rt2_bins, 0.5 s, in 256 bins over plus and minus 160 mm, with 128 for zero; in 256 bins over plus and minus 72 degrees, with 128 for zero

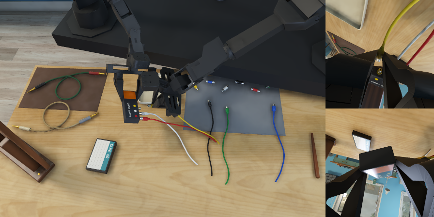R 410 -160 126, 73 9 -68, -47 79 -40, 43. L 398 -85 103, 13 -61 -78, 90 41 -17, 10. Camera 835 154 824, -50 -24 -83, -31 95 -8

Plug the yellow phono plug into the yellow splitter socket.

0 128 128 128 128 128 128 103 131 123 129 128 127 128 232
